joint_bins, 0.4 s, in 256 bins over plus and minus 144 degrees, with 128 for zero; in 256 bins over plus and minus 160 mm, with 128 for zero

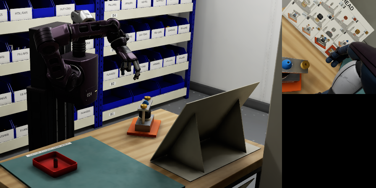R joints 170 47 -137 111 106 -80 65, 420 -230 242, 0 -1 -100, 94 -34 0, 60, tips 12 3 104, 20 75 105, 5 76 105, -8 34 55, -18 33 50. Torso joints 502. Base. Camera 1176 -1876 759, -37 87 -31, 91 40 4

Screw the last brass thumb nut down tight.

128 128 128 128 128 128 128 190 128 128 128 128 128 128 128 128 128 128 128 128 128 128 128 128 128 128 128
